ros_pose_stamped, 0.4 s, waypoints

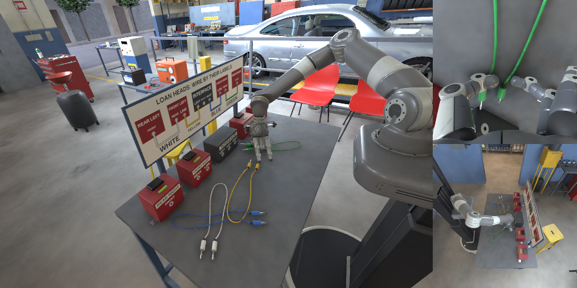R 564 -160 5, -1 9 -100, -63 77 7, 22, tips 0 -24 157, 30 123 159, 0 22 160, -30 123 159. Base. Camera 286 685 679, 44 -69 -58, -87 -49 -8
pose: {position: {x: 0.5638, y: -0.1598, z: 0.0053}, orientation: {x: -0.334, y: 0.941, z: 0.043, w: 0.012}}
gripper: {position: 0.0224}
thumb: {thumb_x: 0.0000, thumb_y: -0.0237, thumb_z: 0.1573}
index: {index_x: 0.0303, index_y: 0.1230, index_z: 0.1586}
middle: {middle_x: 0.0000, middle_y: 0.0220, middle_z: 0.1602}
ring: {ring_x: -0.0303, ring_y: 0.1229, ring_z: 0.1586}
base: {forward: 0.0000, left: 0.0000, turn_left: 0.000}

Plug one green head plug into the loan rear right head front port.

pose: {position: {x: 0.5807, y: -0.1487, z: 0.0029}, orientation: {x: -0.336, y: 0.941, z: 0.045, w: 0.011}}
gripper: {position: 0.0245}
thumb: {thumb_x: 0.0000, thumb_y: -0.0250, thumb_z: 0.1575}
index: {index_x: 0.0303, index_y: 0.1258, index_z: 0.1559}
middle: {middle_x: 0.0000, middle_y: 0.0223, middle_z: 0.1604}
ring: {ring_x: -0.0303, ring_y: 0.1257, ring_z: 0.1559}
base: {forward: 0.0002, left: 0.0000, turn_left: 0.000}
